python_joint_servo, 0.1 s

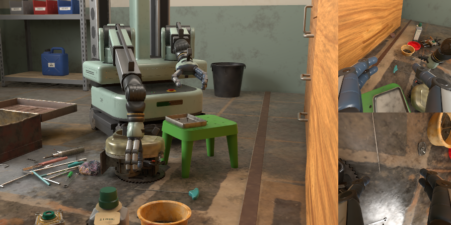R joints 16 75 267 -3 -60 22, 746 -374 113, 23 -11 -97, 78 -58 25, 109, tips 0 -64 146, 12 62 147, -12 62 147. L joints -26 84 43 -14 -23 106, 664 -110 363, 83 -31 -47, -35 -94 0, 75, tips 0 47 146, 12 -45 147, -12 -45 147. Torso joints 18. Camera 1989 -900 585, -87 45 -21, 46 89 0
right.servo_j([0.271, 1.309, 0.267, -0.049, -1.052, 0.380])
right.gripper.move(0.109)
right.move_thumb(0.000, -0.064, 0.146)
right.move_index(0.012, 0.062, 0.147)
right.move_middle(-0.012, 0.062, 0.147)
left.servo_j([-0.461, 1.465, 0.043, -0.240, -0.399, 1.844])
left.gripper.move(0.075)
left.move_thumb(0.000, 0.047, 0.146)
left.move_index(0.012, -0.045, 0.147)
left.move_middle(-0.012, -0.045, 0.147)
torso.move(0.018)

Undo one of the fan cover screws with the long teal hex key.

right.servo_j([0.270, 1.304, 0.267, -0.054, -1.045, 0.391])
right.gripper.move(0.095)
right.move_thumb(0.000, -0.057, 0.146)
right.move_index(0.012, 0.053, 0.147)
right.move_middle(-0.012, 0.053, 0.147)
left.move_index(0.012, -0.046, 0.147)
left.move_middle(-0.012, -0.046, 0.147)
